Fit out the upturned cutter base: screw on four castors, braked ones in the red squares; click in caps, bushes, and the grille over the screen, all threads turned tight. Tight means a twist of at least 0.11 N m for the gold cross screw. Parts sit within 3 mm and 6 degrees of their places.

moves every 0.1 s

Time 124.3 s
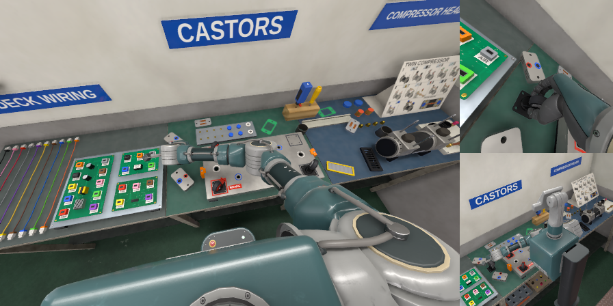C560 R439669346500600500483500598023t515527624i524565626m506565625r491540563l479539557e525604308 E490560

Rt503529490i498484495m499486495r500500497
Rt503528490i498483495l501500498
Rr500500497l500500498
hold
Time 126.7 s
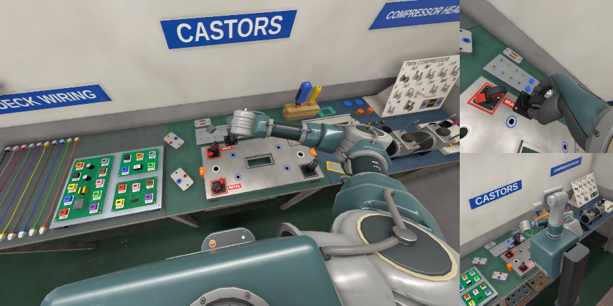C560 R505639357500600500483500598023t515526624i524564626m506565625r490543556l478541551e586585307 E490560

R555506508500499500500e541483474
R556506508e538482473
R556507508e533483473
R556507508e529482474
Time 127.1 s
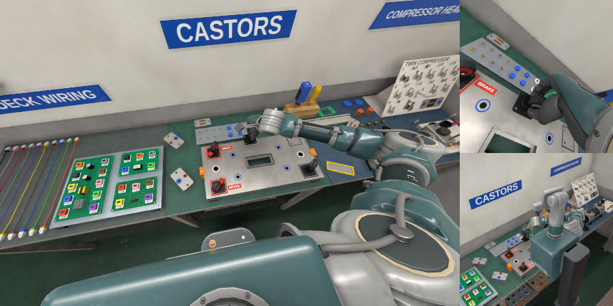C560 R525642361500600500482500598023t515526624i524564626m506565625r490543556l478541551e602578296 E490560

R555507508e526482475
R555507508e522482477
R556507507
R556506508
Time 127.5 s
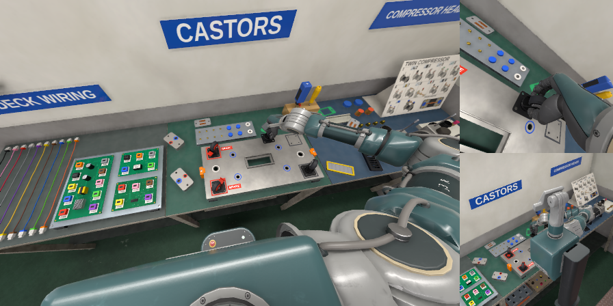C560 R551645365500600500482500598023t515526624i524564626m506565625r490543556l478541551e611571287 E490560

R556507508
R555507508
R554507507
R550507507
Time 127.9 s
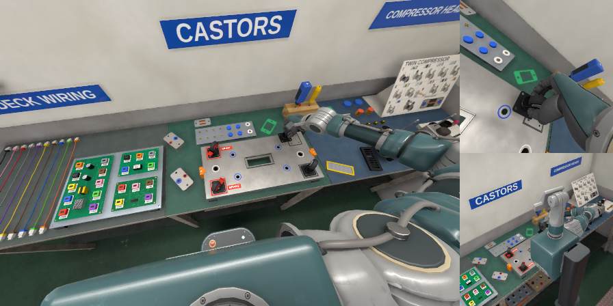C560 R570648369499600500482500598023t515526624i524564626m506565625r490543556l478541551e615566280 E490560

R543508506
R532508504
R520506502
R508505500
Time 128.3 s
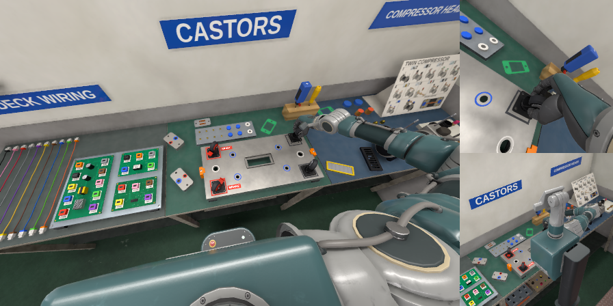C560 R585652372499600500481500598023t515526624i524564626m506565625r490543556l478541551e616565278 E490560

R501503499
R499501498500500499500
hold
hold
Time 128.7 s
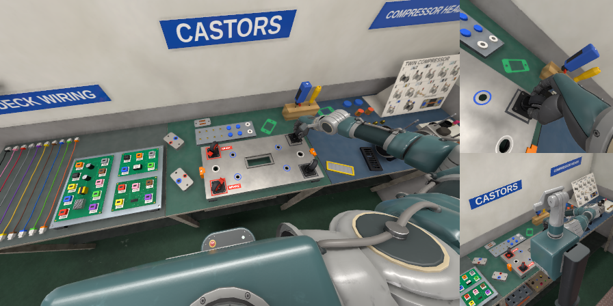C560 R586653371500600500481500598023t515526624i524564626m506565625r490543556l478541551e616565279 E490560

hold
R498500499
R498501499501500501500
R498503498
R499505498501501501500
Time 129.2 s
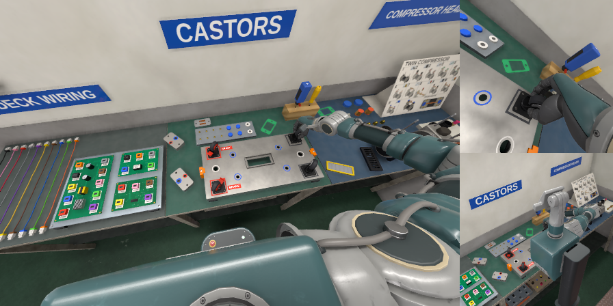C560 R586654371499600501482499598023t515526624i524564626m506565625r490543556l478541551e616566279 E490560

R498506498
R498506498500501501500
R498504498
R499503498
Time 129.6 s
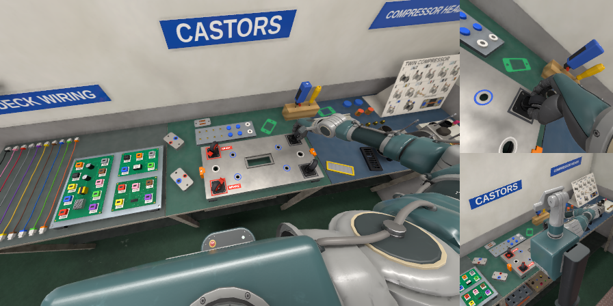C560 R585657371498600501483499598023t515526624i524564626m506565625r490543556l478541551e616567279 E490560

R499502499
hold
hold
R499500498500496500500
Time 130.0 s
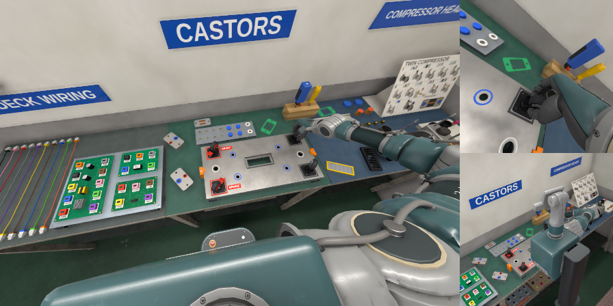C560 R585657372498600501482499598023t515526624i524564626m506565625r490543556l478541551e615567280 E490560

R499500498500492500500
R499500499500487500500
R499500500500484500500
R499500500501482500500e497502506
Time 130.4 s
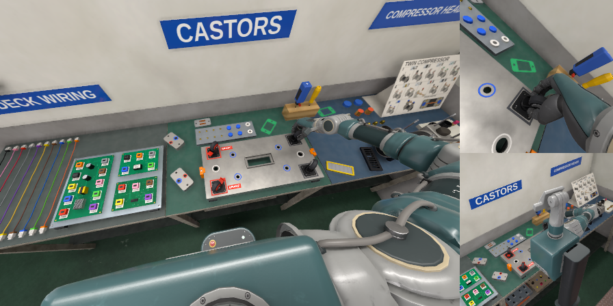C560 R585657372497600500464499593023t515526624i524564626m506565625r490543556l478541551e615567281 E490560

R498500500501481500500
R498500500500481499500
R498500499500481500500
R498500499500480500500
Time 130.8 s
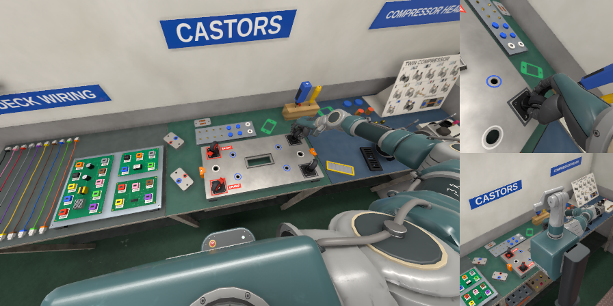C560 R585657372497600500441498581023t515527624i524564626m506565625r490543556l478541551e614569282 E490560

R498500499500480500500
R498499499501481500500
R498499499501482500500
R498499499500485500500
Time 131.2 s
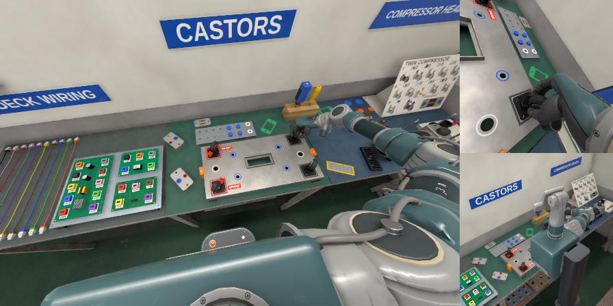C560 R584657372497600500422498562023t515527624i524564626m506565625r490543556l478541551e611573285 E490560

R498499499500488500500
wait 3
R499500499t501515496i499492498m500493498
Rt501500500i500499500m500499500
Rt500499500i500501500m500501500
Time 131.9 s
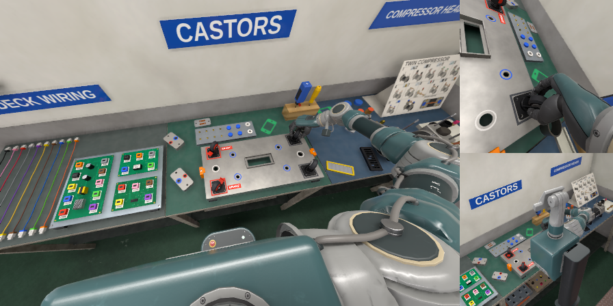C560 R584657372497600500417498556024t515526624i524565626m507565626r490543556l478541551e609575287 E490560

Rt500499500i500502500m500502500
Rt500499500i500502500m500502500
Rt500498500i500503500m500503500
Rt500493499i499509499m500508499r500500503l500500502
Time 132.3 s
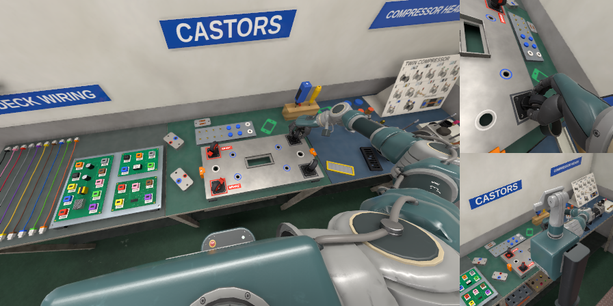C560 R584657372497600500417498556031t515523625i524569626m507569626r490543556l478541551e609575287 E490560

Ri499509499m500508499r500499504l500499503
Rt500496500m500506500r500498507l501498506
Ri500502500
Rr500500503l500500503
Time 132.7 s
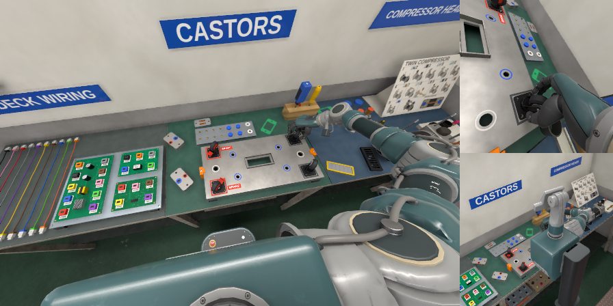C560 R584657372497600500417498556044t515517624i523576625m507576625r490541563l479540557e609575287 E490560

Rr500500502l500500502
Rr500500502
hold
Rr500500502l500500501
R499498499r500499501
R499495499
R499490499
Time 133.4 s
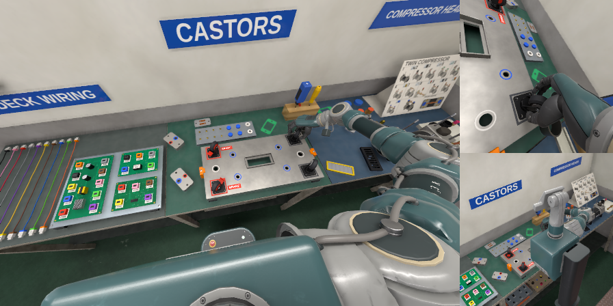C560 R584657372497600500417498556044t515517624i524576626m507576625r490540566l478539559e609575287 E490560

R500484499
R500477499
R499471499
R499469499
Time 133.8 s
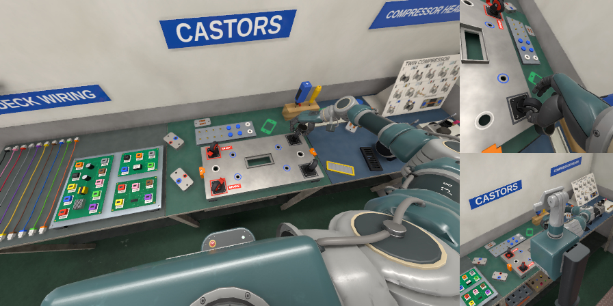C560 R584650372497600500417498556044t515517624i524576626m507576625r490540566l478539559e612571285 E490560

R499471499
R499476499
R499483499e502492500
R498490498
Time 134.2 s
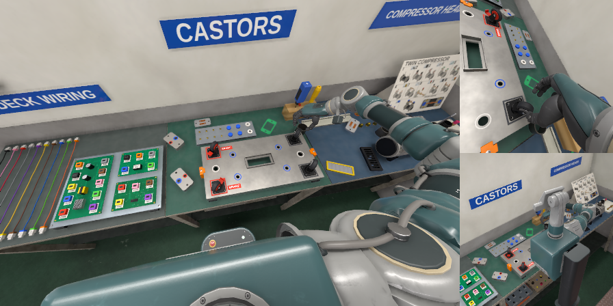C560 R584639372497600500417498556044t515517624i524576626m507576625r490540566l478539559e614567283 E490560

hold
hold
R500500499
hold
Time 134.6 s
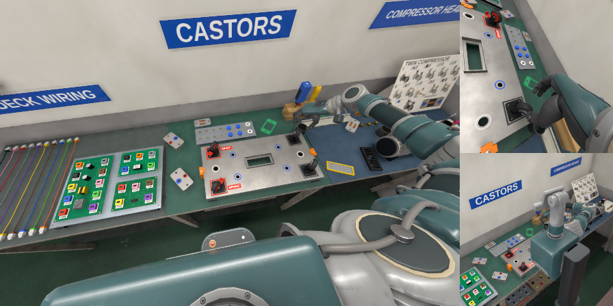C560 R584638372497600500417498556044t515517624i524576626m507576625r490540566l478539559e614566283 E490560

hold
Rt500499500i500501500m500499500
Rt500493501i499509501m499490495
Rt500483501i496519501m498475479
Rt500476499i494524499m499470460
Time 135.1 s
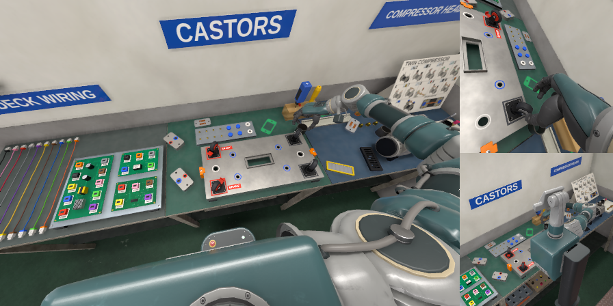C560 R584638372497600500417498556050t515510626i522587627m505563617r490540566l478539559e614566283 E490560

Rt500478498i494519497m501482462
Ri495510497m501494474
hold
Rm500499495
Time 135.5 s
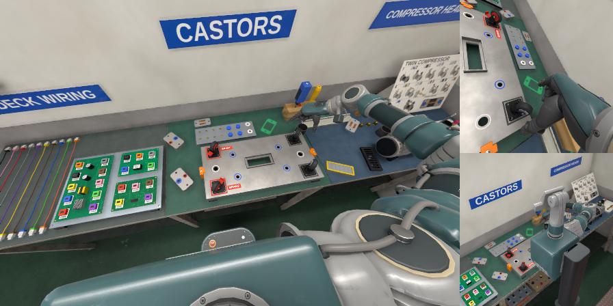C560 R584638372497600500417498556071t515488623i515606624m506544577r490540566l478539559e614566283 E490560

hold
R496499499t500510502i500495502
R490499500500501500500t500515501i500489502
R480500503500503500500t500515498i500489501
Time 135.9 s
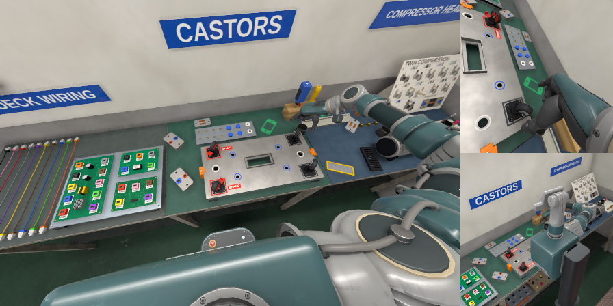C560 R583638373497600500418498557060t515497625i515600625m506543575r490540566l478539559e614566284 E490560

R469501505500504500500t500511493i500489497
R458503507500505500500t500510487i500489491
R450504508500506500500t501510485i501487484
R445504509500507500500t501511489i501489486
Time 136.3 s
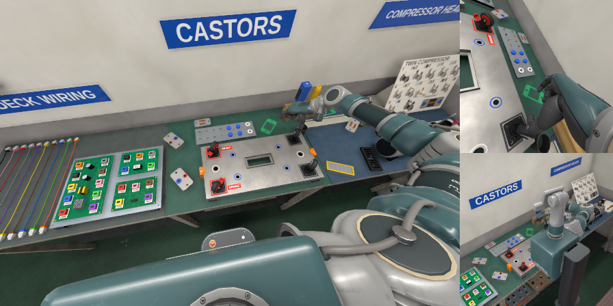C560 R568639375497600499422498562035t516513612i515582616m506543575r490540566l478539559e611568287 E490560

R444505509500507500500t501513495i501490492e485505521
R444507509500508500500i501490497
R444508510500508500500t501509499i501490499
R444510509499508500500i501495500
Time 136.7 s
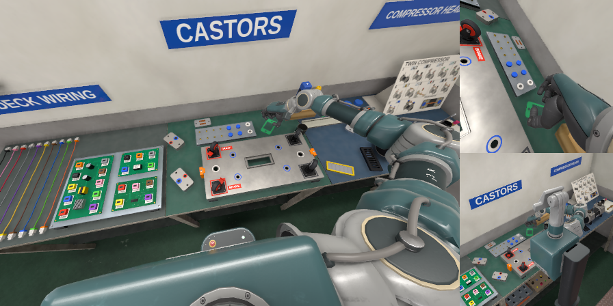C560 R545643380497600499429499570015t517526607i517569608m506543575r490540566l478539559e604571296 E490560

R445511509500507501500t500502500
R446513508500507501500t500497499i501495498m500500499r500500499
R446514508500508500500t500496500i500498500r500501500e468512525
R446514509500508500500t500501500i499500500e464512525
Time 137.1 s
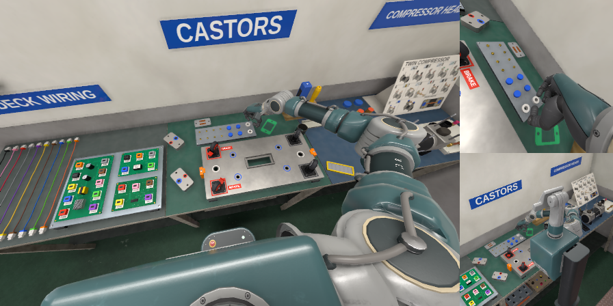C560 R523648383496600498437499577013t517526606i518564607m506543574r490540565l478539559e592576306 E490560

R446515510500508500500t500506499i500496499m500500499r500500499l501500499
R447517508499507500500t500501500i500499500m500500501r500500501l501500500
R448518508500507500500t500502499i500498499m500500501r500499500
R448518509500508500500t500500501i500501501r500500501
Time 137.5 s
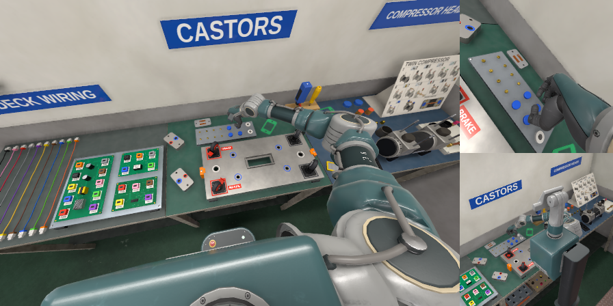C560 R505654387496600497444500583009t517529606i518563607m506543574r490540566l479539559e576583314 E490560

R448520508500508500500i500501501
R451520507500507500500e449514510
R458518506501506500500
R467513506501505500500
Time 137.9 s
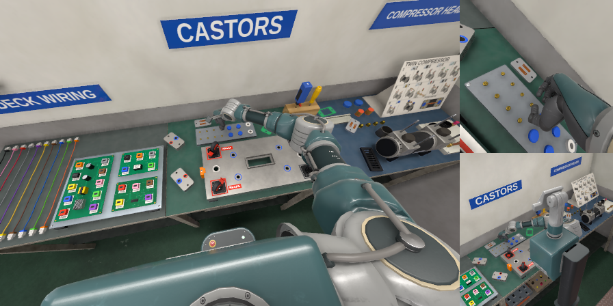C560 R483663391496600497454500589009t517530607i518565608m506543574r490540566l479539559e556589318 E490560

R477509503
R487505501500502501500
R495502500
hold
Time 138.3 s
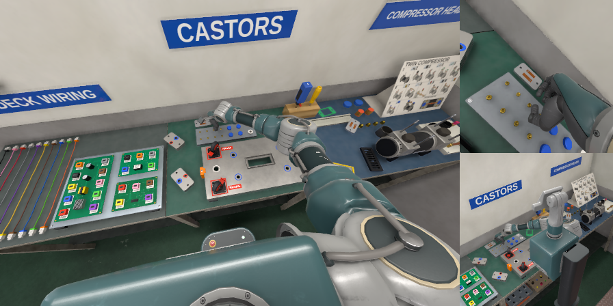C560 R476666392495600497457500590009t517530607i518565608m506543574r490540566l479539559e548591318 E490560

hold
hold
R500502498
R500505498
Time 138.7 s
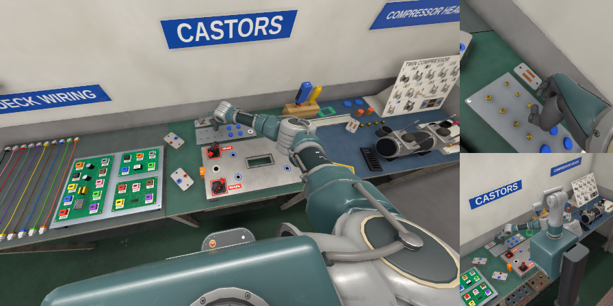C560 R476667392495600497457500590009t517530607i518565608m506543574r490540566l479539559e548591318 E490560

R500510498
R500512498
R500514499501500499500
R500513499
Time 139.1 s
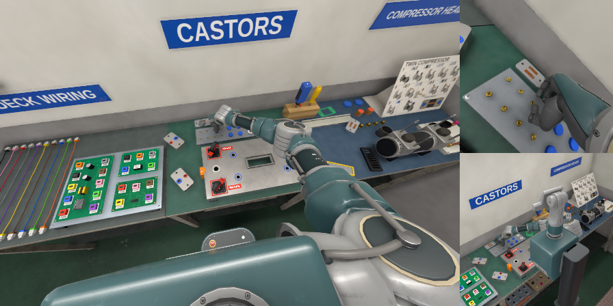C560 R477672392495600498457500590009t517530607i518565608m506543574r490540566l479539559e546593317 E490560

R500511498
R500508498
R499505498
hold
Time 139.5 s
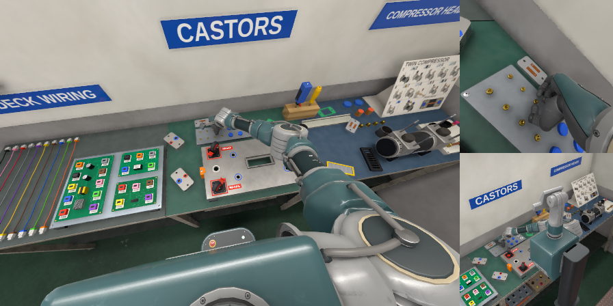C560 R477675392495600498457500590009t517530606i518564608m506543574r490540566l479539559e544595316 E490560

hold
Rt500503500i500497500
Rt500505500i500495500
hold
R500502498i500496500
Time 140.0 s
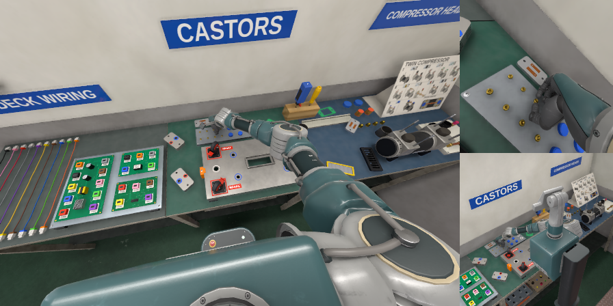C560 R477675392495600498457500590003t517534606i518561607m506543574r490540566l479539559e543595316 E490560

Rt500499500i500496500
Rt500496500i500496500
Ri500496501
Ri500496501
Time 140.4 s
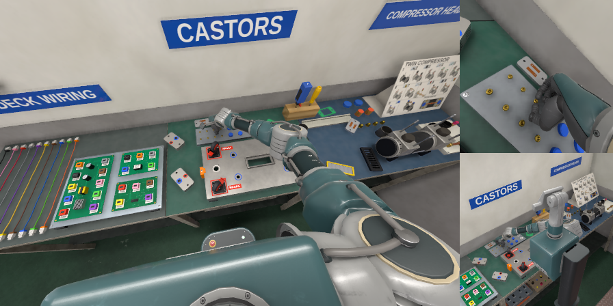C560 R477675393495600498457499590003t517531606i519557607m506543574r490540566l479539559e543595316 E490560

Ri500496501
Ri500496500
Rt500501500i500499500m500501499r500500499
Ri500501500r500500498l500500499
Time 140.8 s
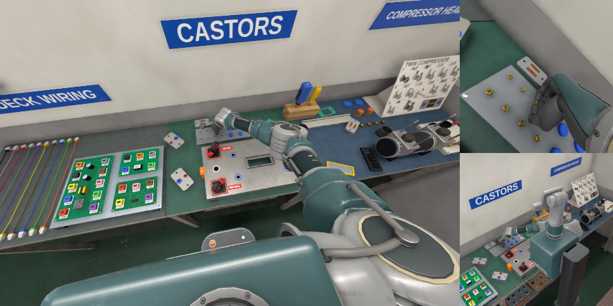C560 R476675393495600498457499590003t517530606i519553607m506543574r490540566l479539559e543595316 E490560

Rt501502500m500500498
Rr500500498l500500498
Ri500499500
Rm500500499
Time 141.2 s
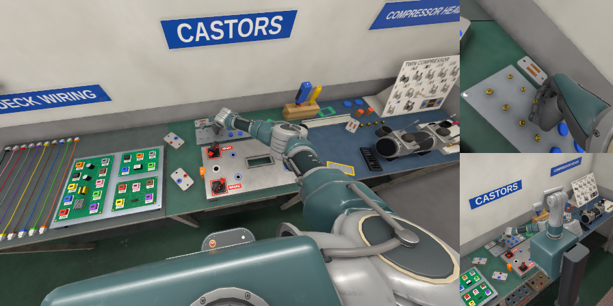C560 R477675393495600498457500590002t518532606i519554607m506543572r490540564l479540557e543595317 E490560

hold
R500501498
hold
R499500498
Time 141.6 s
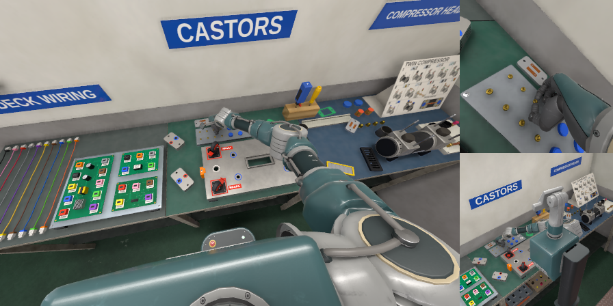C560 R477675393495600498457500590002t518532606i519554607m506543571r490540564l479539557e543595316 E490560

R499498499
R499495499
R499492499
R500490498t499500500
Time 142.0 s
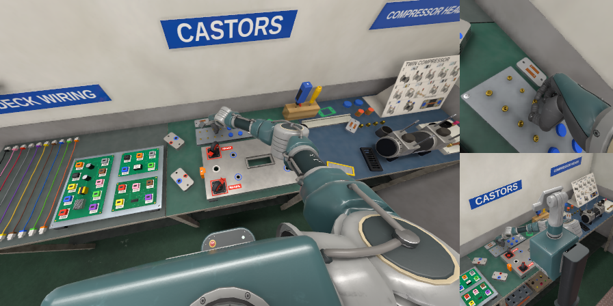C560 R477673392496600498457500590002t518532606i519554608m506543571r490540564l479539557e544594317 E490560

R500490498
R500490498
R499493499
Rt500501499
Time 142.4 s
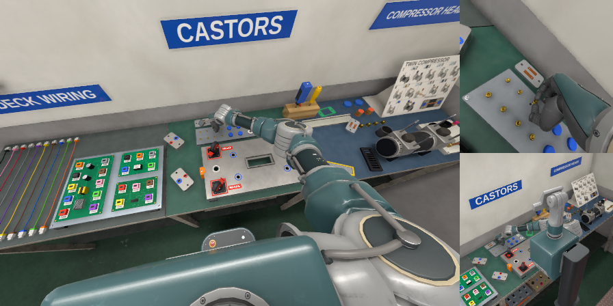C560 R477670392496600498457500590002t517532607i519554608m506543571r490540564l479539557e546593317 E490560

hold
hold
R502496497
R505492495500501500500e510495502
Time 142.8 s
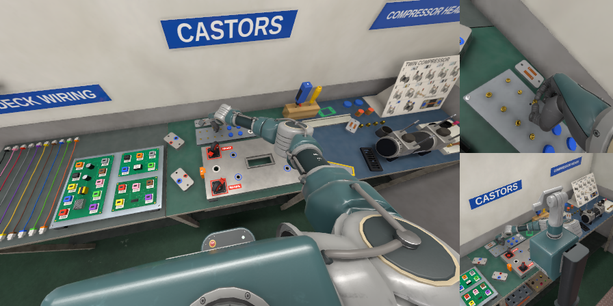C560 R477669392496600498457500590002t517532606i519554608m506543571r490540564l479539557e547593317 E490560

R513487491500504501500
R521484487500506501500
R531482481500508501500
R538481476500510501500
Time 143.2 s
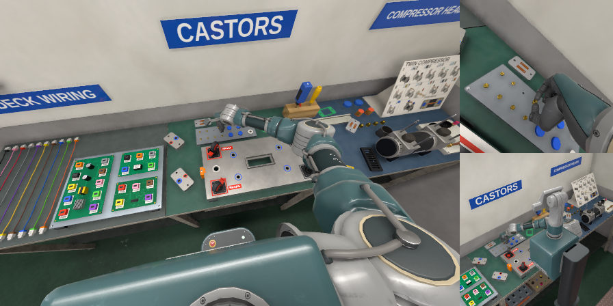C560 R487663387494600499465499594002t517532606i519554608m506543571r490540564l479539557e560591316 E490560

R543483473500511501500
R545485472500511501500e548493482
R545486472500511501500
R546487472500512501500
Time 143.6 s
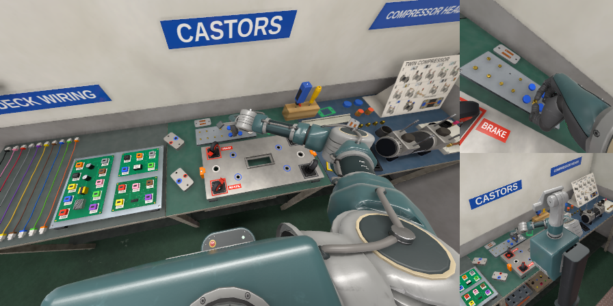C560 R503657378492600501479498598002t517532606i519554608m506543571r490540564l479539557e580589308 E490560

R546489472500512501500
R546490472500511501500
R546491472500511501500
R546492472500511500500e536483472
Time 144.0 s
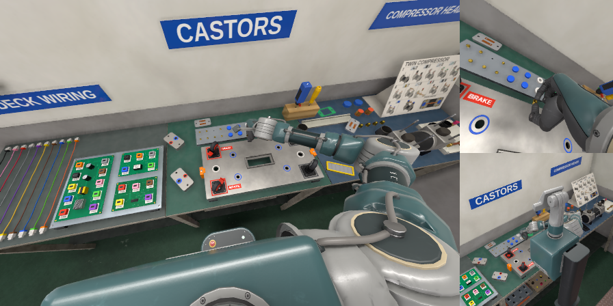C560 R522653367491600503495497600002t517532606i519554608m506543571r490540564l479539557e597585297 E490560

R547493472500512501500e534480471
R547493472500512501500e532478470
R547493471500511501500
R546492471500511501500
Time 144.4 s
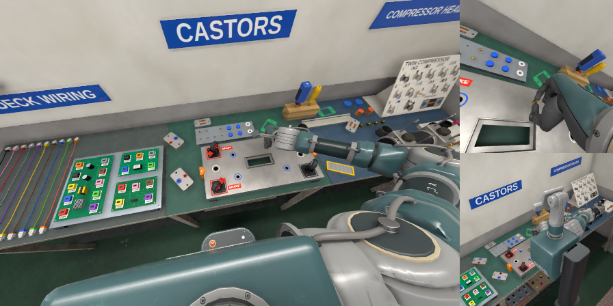C560 R544650355490599505514496599002t517532606i519554608m506543571r490540564l479539557e610576285 E490560

R546492472500511501500
R546492472500512500500
R546492472501512500500
R546493471501511501500
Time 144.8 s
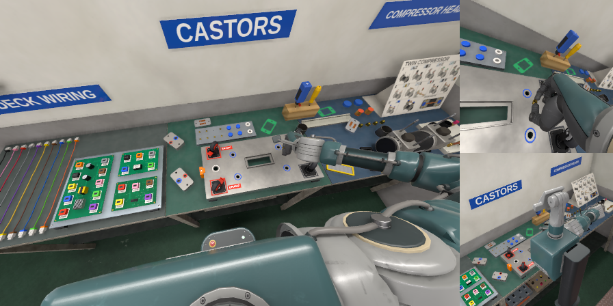C560 R564647344490599509530495595002t517532606i519554608m506543571r490540564l479539557e619564272 E490560

R547494471500511501500
R547494471500511501500
R546495472501512501500
R545497472501512500500
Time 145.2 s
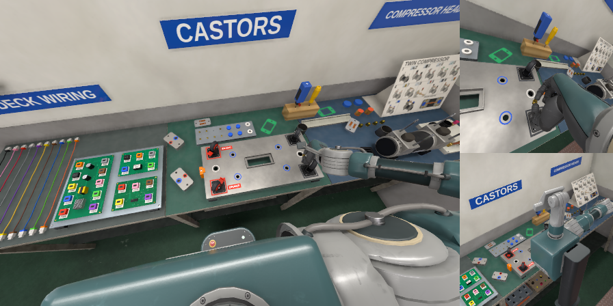C560 R583645333489599511546495589002t517532606i519554608m506543571r490540564l479539557e623549261 E490560

R543503473500511500500
R539508476500510500500
R530516482501508500500
R521523487501505500500
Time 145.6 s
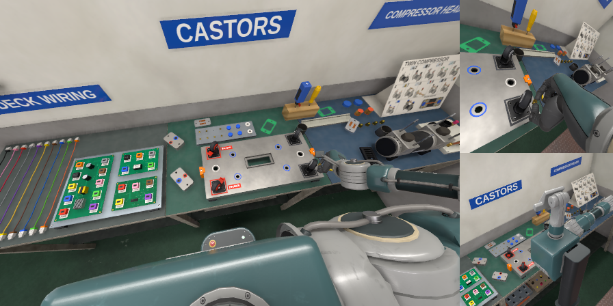C560 R598649325491599514556494582002t517532606i519554608m506543571r490540564l479539557e624541256 E490560

R511529493
R504530497500501500500
R499526499
R499520499
